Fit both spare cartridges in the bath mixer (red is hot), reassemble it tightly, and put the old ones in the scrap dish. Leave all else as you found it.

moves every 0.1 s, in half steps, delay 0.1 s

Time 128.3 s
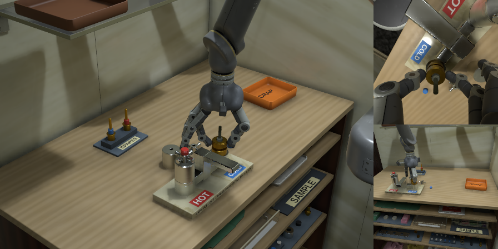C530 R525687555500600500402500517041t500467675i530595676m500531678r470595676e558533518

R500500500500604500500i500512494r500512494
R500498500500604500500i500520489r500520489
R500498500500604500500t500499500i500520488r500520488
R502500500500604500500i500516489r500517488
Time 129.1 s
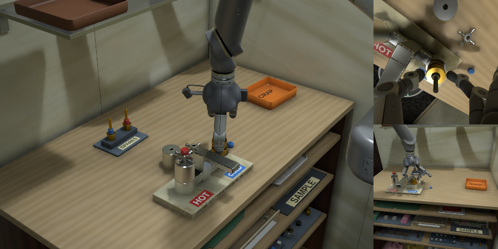C530 R525687555500600500521500598045t500465675i530622659m500533678r470623658e544536503

R500500500502602500500i500503497
R500500500500602500500
R500500500500602500500
R500500500500604500500t500503500i500502498m500496500
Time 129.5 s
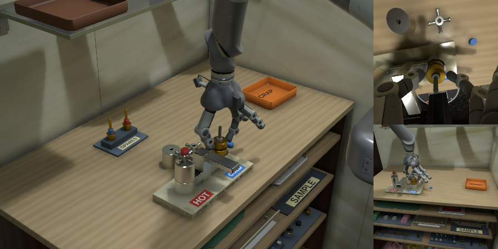C530 R525687555500600500589500545045t500465675i530622659m500533678r470624657e534541492

R500500498500604500500t500504500m500495500
R500500500500596500500m500495500
R500500500500558500500t500500501m500499500
R500500500t500506499i500501499m500489497r500498502
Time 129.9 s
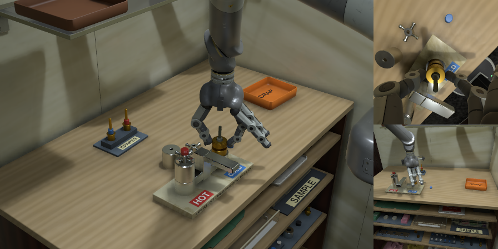C530 R525687554500600500599500484039t500468675i530622660m500530678r470624657e529546487

R500498500500502500500t500514496i500498501m500476492r500493506
Rt500521492i500495504m500467486
Rt500518494i500493505m500471489r500492506
R498498500500492500500t500516495i500495504m500475491r500492506
